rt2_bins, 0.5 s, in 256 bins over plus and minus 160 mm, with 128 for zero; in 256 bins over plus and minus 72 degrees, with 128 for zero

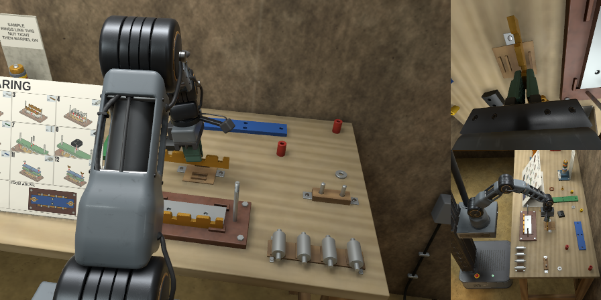R 572 7 922, 1 -16 -99, -100 0 -1, 8. Base. Camera -189 -148 1522, 80 8 -60, 13 -99 3

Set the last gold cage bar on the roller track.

0 50 144 131 131 128 127 255 128 128 128
